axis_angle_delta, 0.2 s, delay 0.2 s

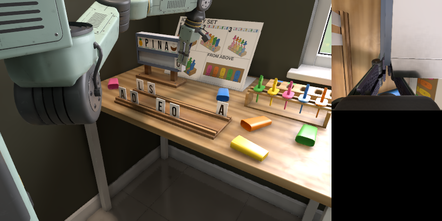R 818 314 128, -7 25 -97, 97 25 0, 2. Camera 123 -398 426, 56 68 -48, 76 -65 -2

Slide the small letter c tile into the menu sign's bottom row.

position: -0.1 0.1 0.0; rotation: -0.91 0.37 -0.16 0.1; gripper: 1.3
